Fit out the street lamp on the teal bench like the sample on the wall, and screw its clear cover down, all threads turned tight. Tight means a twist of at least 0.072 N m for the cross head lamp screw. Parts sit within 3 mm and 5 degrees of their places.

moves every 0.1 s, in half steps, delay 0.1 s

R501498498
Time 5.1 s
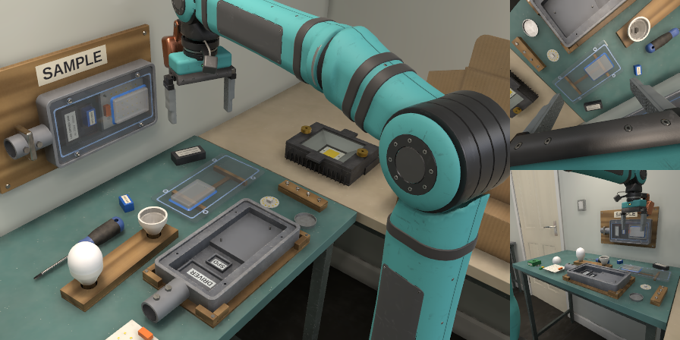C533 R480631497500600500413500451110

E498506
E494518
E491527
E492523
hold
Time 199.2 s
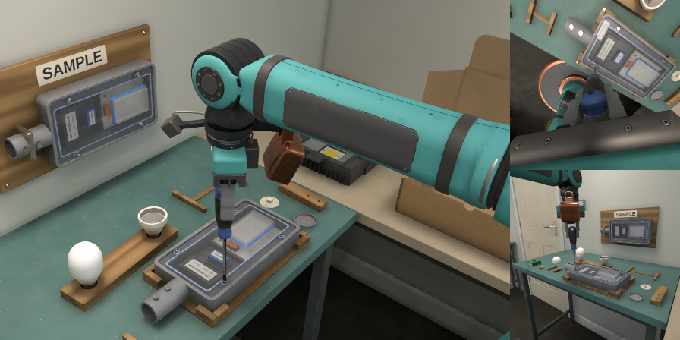C533 R496635427500600500481500598031

R501498498502352501500
R501498498502352501500
R501498499501350501500
R502498499500350500500
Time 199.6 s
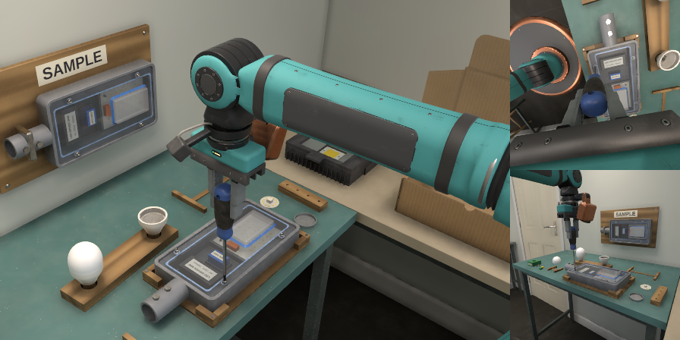C533 R496635427500600500411500545031

R502498499500350500500
R502498498500350500500
R502498498500350500500
R502498499500352500500
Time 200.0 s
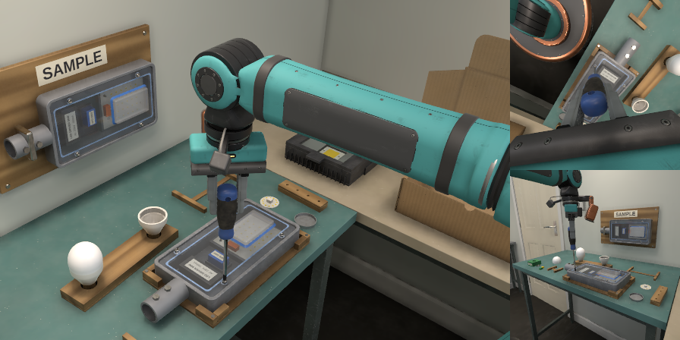C533 R496635427500600500403500476031

R501498498500352500500
R501498498500352500500
R502498499498350501500
R502498499498350501500
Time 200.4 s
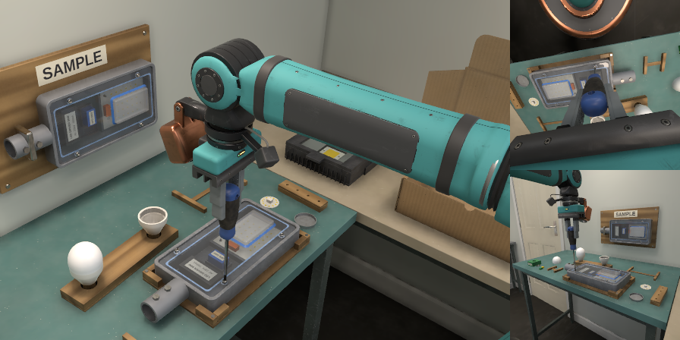C533 R496635427500600500451500413031

R502496499500350500500
R500496500500350500500
R500498500500350500500
R500498500500350500500
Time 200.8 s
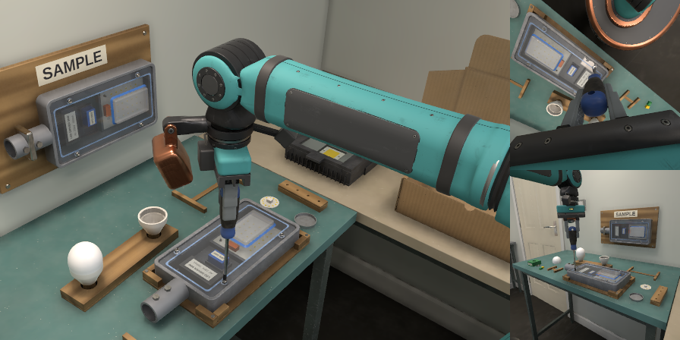C533 R496635427500600500540500408031

R501500498500352500500
R501504498500352500500
R502506499500372500500
R500504500499432498500
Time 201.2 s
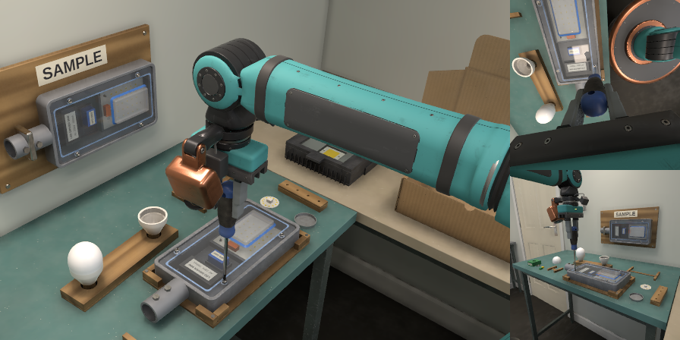C533 R496635427500600500590500456031

R499502498499504498500
R500500498500572498500
R502500498500614500500
R501500498500638500500
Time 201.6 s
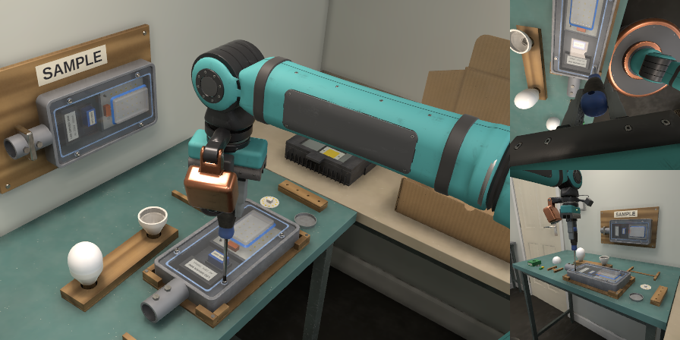C533 R496636427500600500594500465031

R501500497500646500500
R500500497500648500500
R501500499500648500500
R502500497500648500500
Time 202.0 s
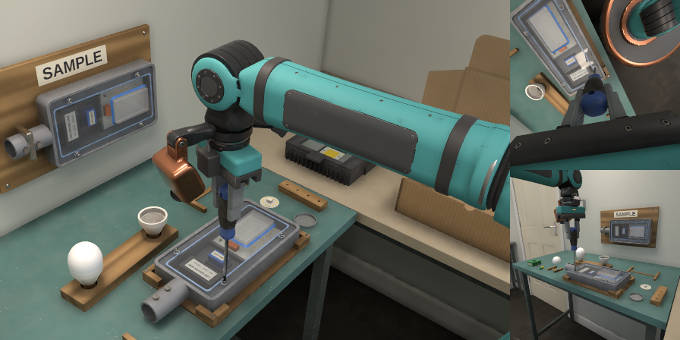C533 R496636427500600500541500409031

R501500496500650500500
R500500496500650500500
R500500498500650498500
R499500498499648498500
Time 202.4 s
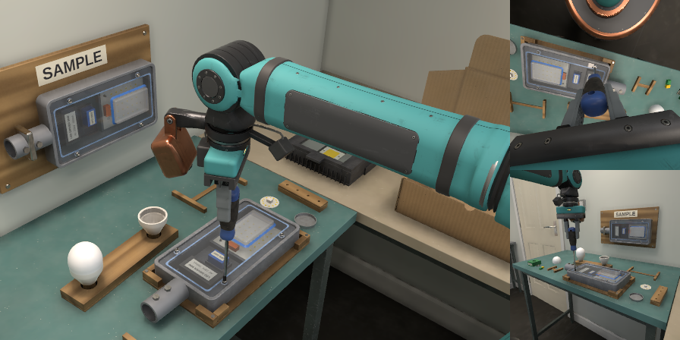C533 R496636427500600500471500404031

R501500497499648498500
R500500497500650500500
R501500498500650500500
R501500498500650500500
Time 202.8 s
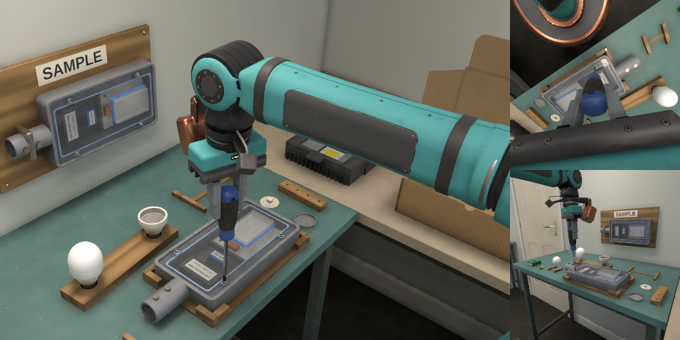C533 R496636427500600500411500455031

R501500498498650499500
R500500498500650500500
R500500498500648498500
R499500498499648498500
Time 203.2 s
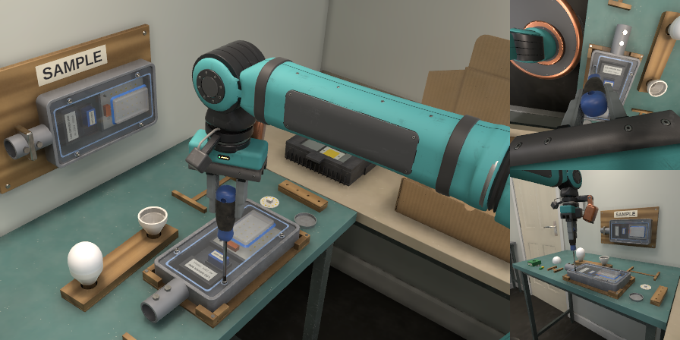C533 R496636427500600500406500534031

R500500500499648498500
R501500499500650500500
R501500498500650500500
R501500498500650500500
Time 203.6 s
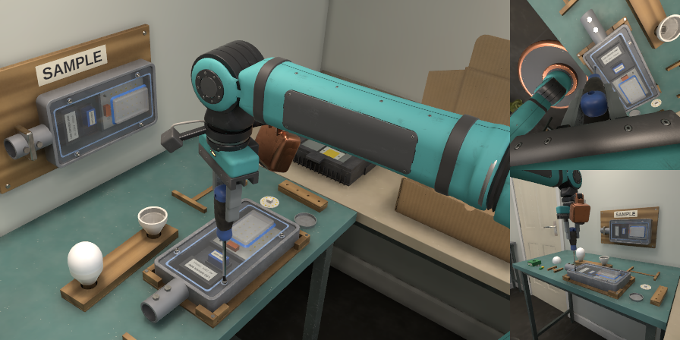C533 R496636427500600500460500592031

R500500498498638500500
R500496500498580500500
R500492500498510500500
R501492497500440500500
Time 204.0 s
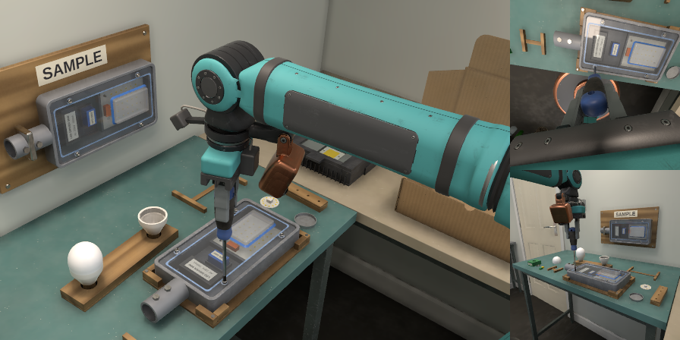C533 R496636427500600500532500595031

R501492497500392500500
R501496498500366500500
R500498498500356500500
R500498498500354500500
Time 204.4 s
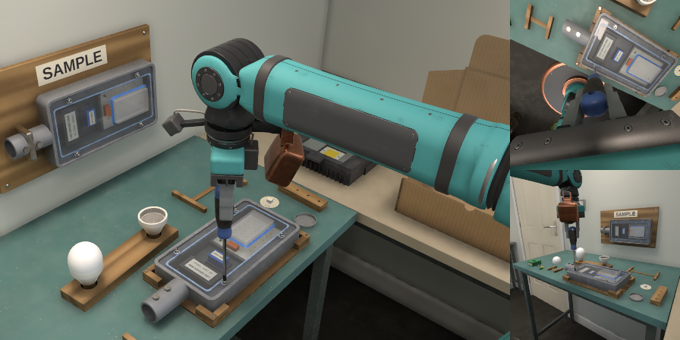C533 R496635427500600500488500599031

R501498498502352501500
R501498498502352501500
R501498498502350501500
R502498499500350500500
